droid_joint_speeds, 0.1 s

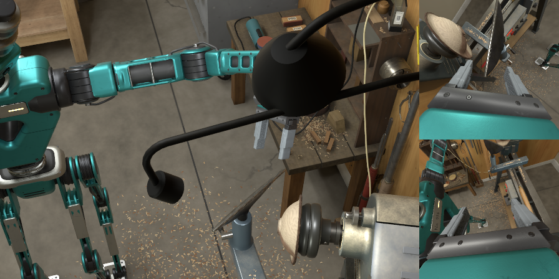R joints 89 43 -35 109 -58 89 -4, 343 -88 1315, 3 79 -61, 100 -6 -4, 94. L joints -54 91 89 59 -77 101 -88, 376 634 1182, 50 -28 -82, -81 -48 -33, 71. Torso joints 229. Camera 1223 304 2279, -63 14 -76, 24 97 -3

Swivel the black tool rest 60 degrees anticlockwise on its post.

[0.00, 0.00, 0.00, 0.00, 0.00, 0.00, 0.00, 0.00, -0.15, -0.11, -0.21, 0.17, 0.18, -0.32, -0.01, 0.40, 0.000]
